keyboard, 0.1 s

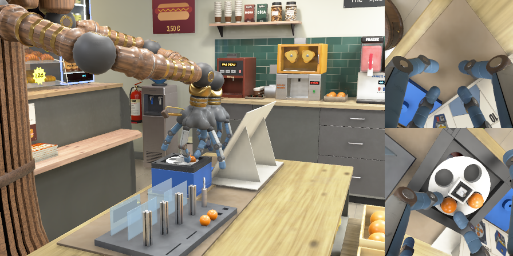R -3 357 1414, -12 99 7, 54 0 84, 33, tips 0 -27 178, 119 0 175, 0 26 178, -119 0 176. L 91 406 1797, 0 100 0, 41 1 91, 54, tips 0 36 179, 37 0 179, 0 -37 179, -36 0 179. Base. Camera 493, 0 18 98, 100 1 0

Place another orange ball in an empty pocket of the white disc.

R> z6 index 2 0 -1 ring -4 0 -3
